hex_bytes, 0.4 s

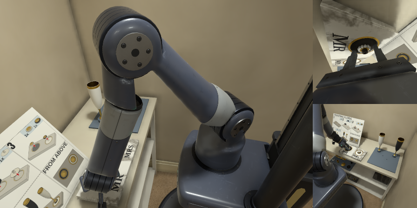R -211 601 372, -29 82 50, -87 -1 -49, 52. Base. Camera 638, -1 60 80, 100 2 0

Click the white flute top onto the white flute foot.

7827ED77A7FE81780254A800800800
